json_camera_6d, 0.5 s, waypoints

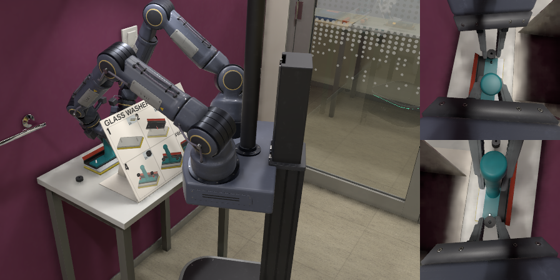R -344 -7 1801, -15 98 15, -92 -19 33, 25. L -387 5 1730, 26 56 78, 84 28 -47, 30. Base. Camera 1741, 1 -87 -49
{"right": {"position": [-0.344, -0.007, 1.801], "rotation": [-0.355, 0.086, -0.931, -0.923, -0.192, 0.334], "gripper": 0.025}, "left": {"position": [-0.387, 0.005, 1.730], "rotation": [0.485, -0.777, 0.401, 0.836, 0.278, -0.472], "gripper": 0.030}, "base": [0.000, 0.000, 0.000]}

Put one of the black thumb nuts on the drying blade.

{"right": {"position": [-0.352, 0.007, 1.793], "rotation": [-0.356, 0.087, -0.931, -0.923, -0.192, 0.334], "gripper": 0.000}, "left": {"position": [-0.387, 0.011, 1.732], "rotation": [0.484, -0.776, 0.405, 0.837, 0.274, -0.475], "gripper": 0.000}, "base": [0.000, 0.000, 0.000]}
